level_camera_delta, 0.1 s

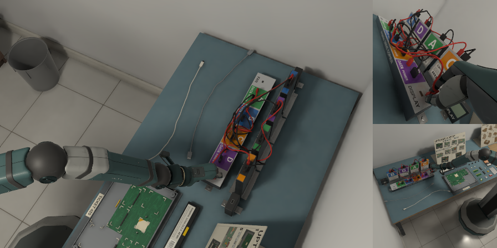R -12 1371 484, 27 96 12, 95 -28 13, 0, tips 15 35 125, 16 55 126, 6 44 74. Base. Camera 1431, -7 89 45, 100 7 0

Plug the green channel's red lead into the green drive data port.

R500500500500500500500t501511496i502488495m500500497 B500500500
